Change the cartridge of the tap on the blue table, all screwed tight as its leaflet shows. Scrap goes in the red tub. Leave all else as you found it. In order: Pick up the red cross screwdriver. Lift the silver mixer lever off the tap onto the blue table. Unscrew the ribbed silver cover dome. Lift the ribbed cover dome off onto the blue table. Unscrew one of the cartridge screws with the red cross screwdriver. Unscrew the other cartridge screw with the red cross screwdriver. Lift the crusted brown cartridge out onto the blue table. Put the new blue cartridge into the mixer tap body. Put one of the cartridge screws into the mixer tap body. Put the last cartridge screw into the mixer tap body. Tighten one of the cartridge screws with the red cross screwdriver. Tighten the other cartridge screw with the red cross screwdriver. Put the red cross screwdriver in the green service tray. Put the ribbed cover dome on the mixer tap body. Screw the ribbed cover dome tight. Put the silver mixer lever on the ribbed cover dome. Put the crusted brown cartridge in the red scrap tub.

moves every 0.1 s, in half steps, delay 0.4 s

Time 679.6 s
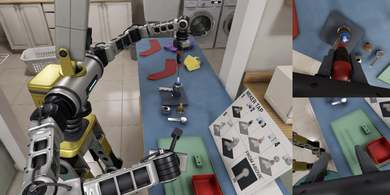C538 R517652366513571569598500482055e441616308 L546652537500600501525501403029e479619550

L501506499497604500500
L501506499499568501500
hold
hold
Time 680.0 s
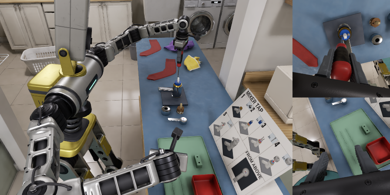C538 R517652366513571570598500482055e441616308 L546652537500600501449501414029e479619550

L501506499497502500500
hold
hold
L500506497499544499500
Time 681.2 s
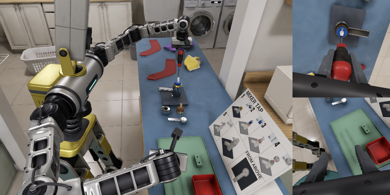C538 R517652366513571569598500482055e441616308 L546652537500600501400500505029e479618550

L501506499499502501500
hold
hold
L500500500
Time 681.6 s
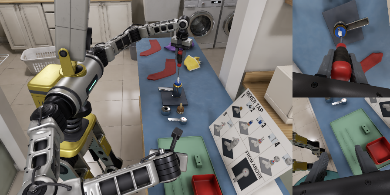C538 R517652366513571569598500482055e441616308 L546652537500600500413500550029e478618550

L500496500499494499500
L500494500499454499500
L500496497500412500500
L500500500500392500500
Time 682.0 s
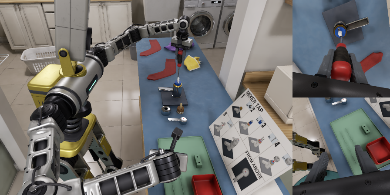C538 R517652366513571569598500482055e441616308 L546652537500600501414500550029e479618550

L500500500500388500500e500496500
L500498500499386501500
L500498500499386501500
L500500500499388501500
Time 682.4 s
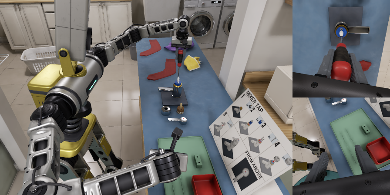C538 R517652366513571569598500482055e441616308 L546651537500600500401500510029e479619550

L500500500500388500500
L500500500500386500500e500496500
L500500500500386500500
L500500500500386500500
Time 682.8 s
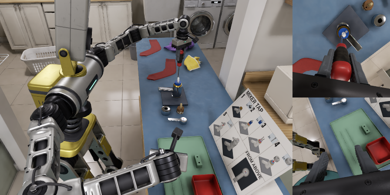C538 R517652366513571569598500482055e441616308 L546651537500600500425500433029e479618549

L499500499499388501500
L499500499499388501500
L500500500500386500500e499496501
L500500500500386500500
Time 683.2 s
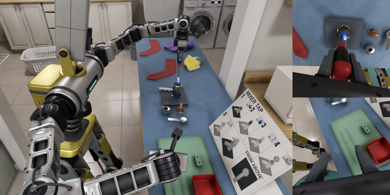C538 R517652366512571569598500482055e441616308 L546651537500600500499500400029e479618550

L500500500500394500500
L500506500500432500500
L501508499499480499500
L501508499499534499500
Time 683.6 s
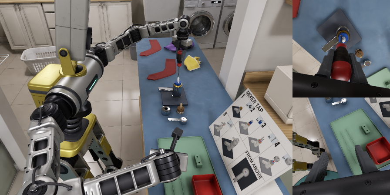C538 R517652366513571569598500482055e441616308 L546651537500600500573500432029e479618549

L501508499497572500500
L501508499497590500500
L501506499497594500500
L501506499499594499500e496496501
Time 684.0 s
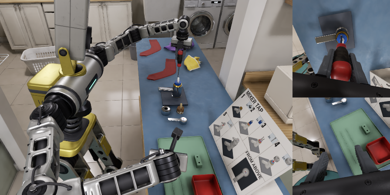C538 R517652366513571569598500482055e441616308 L546652537500600500594500465029e479619550

L501506499500594500500
L501506499499594501500
L501506499497588500500
L501506499497558500500
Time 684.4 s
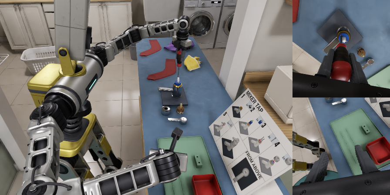C538 R517652366513571569598500482055e441616308 L546652537500600500559500419029e479619550

hold
hold
hold
L501506499499540499500
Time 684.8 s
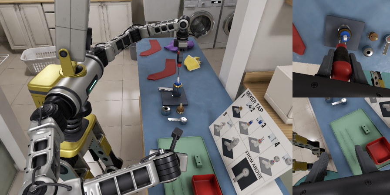C538 R517652366513571569598500482055e441616308 L546652537500600500493500400029e479619550

L501506499499578499500
L501506499497594500500
L501506499497590500500e499496501
L500506497500560500500
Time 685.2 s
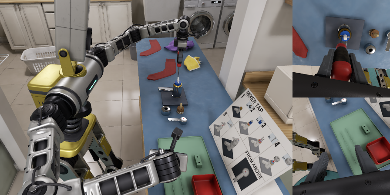C538 R517652366513571569598500482055e441616308 L546652537499600501489501401029e479619549

L499506499
L500506500499510501500
hold
hold
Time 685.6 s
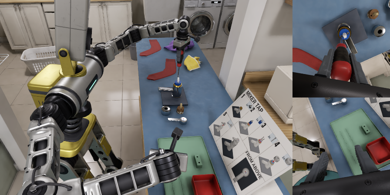C538 R517652366513571570598500482055e441616308 L547652537500600500434500425029e479619550

L499506499500536500500
L499506499500562500500
L500506500500550500500
hold
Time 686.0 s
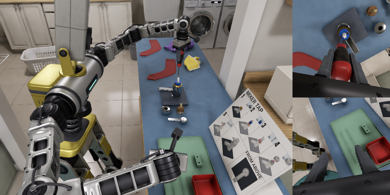C538 R517652366513571569598500482055e441616308 L547652537500600500431500428029e479618550

L500506500501510501500
hold
hold
L499506501500500500500
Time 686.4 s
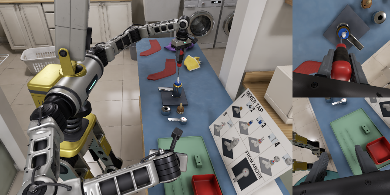C538 R517652366513571570598500482055e441616308 L546652537500600500414500448029e479619550

L499506501500494500500
hold
L501506501500498503500
hold
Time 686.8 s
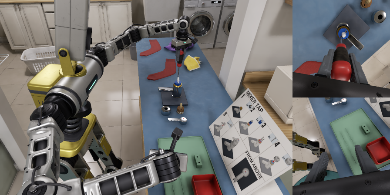C538 R517652366513571570598500482055e441616308 L546652537500600500414500449029e479618550

hold
L499494501500500500500
L499480501500498500500
L499462499500490500500
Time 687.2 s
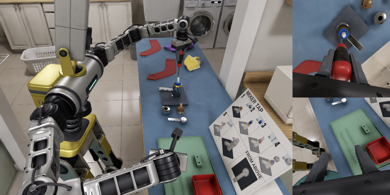C538 R517652366513571569598500482055e441616308 L547652537500600500415500447029e479619550

L500454497500474500500
L500464497501442501500
L500480497500410500500
L500488497500396500500e503492497
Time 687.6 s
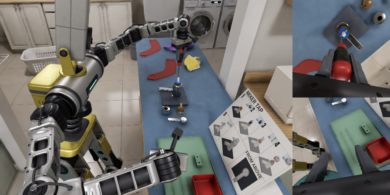C538 R517652366512571569598500482055e441616308 L546650537500600500416500446029e479618549

L499490499500394500500e501490499
L500488497500394500500e503492497
L500488494500392500500
L500488494500392500500
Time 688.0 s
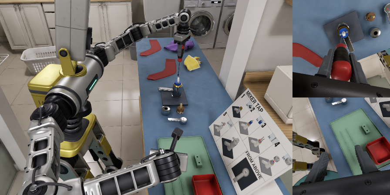C538 R517652366512571569598500482055e441616308 L546643536500600500452500412029e481616548

L499490493500392500500
L500492492500392500500
L502494490500392500500e504494496
L502496490500392500500e499492499
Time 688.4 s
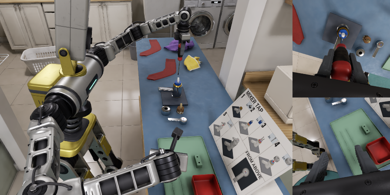C538 R517652366513571569598500482055e441616308 L546641535500600501528501404029e482615547

L499496490500394500500
L499500487500394500500
L500504489500392500500
L500506492500392500500
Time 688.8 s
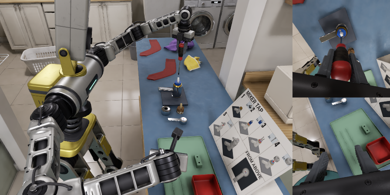C538 R517653366512571569598500482055e441616308 L547639534499600501588501452029e483614546

L499510493500396500500
L500518494500414500500e496502504
L500526494500438500500
L500528497500468500500
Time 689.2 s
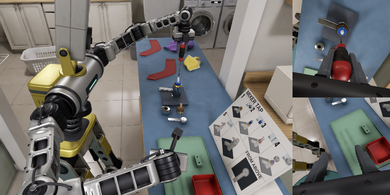C538 R517652366513571569598500482055e441616308 L547639531499600500596501528029e483614546

L499526499500490500500
L500516500500498500500
hold
hold
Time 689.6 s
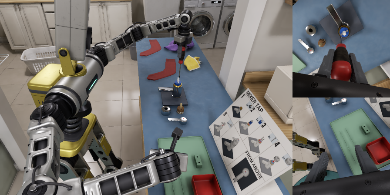C538 R517652366513571569598500482055e441616308 L547644530499600500566500575029e482615547

hold
L500506500500498500500
L500514500500496500500
L499518501
L499516501500498500500
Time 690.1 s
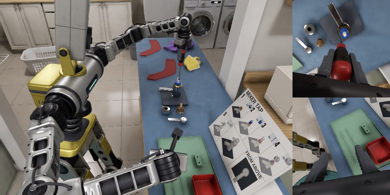C538 R517652366512571569598500482055e441616308 L547647530499600500565500576029e482617548

L500516500
L500516500500506500500
L500510500500546500500
L501508499500592500500
